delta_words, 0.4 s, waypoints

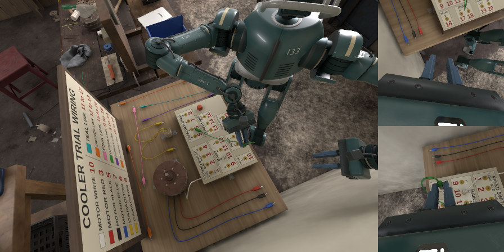R 167 666 219, 26 72 -65, -92 -1 -38, 12. L 395 618 130, -50 85 12, 22 0 97, 25. Base. Camera 1598, -7 91 41, 100 8 0

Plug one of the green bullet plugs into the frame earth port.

R right 27 down 74 near 22 tipaway 0 close 12 L right 0 cw 1 tipleft 1 B500500500
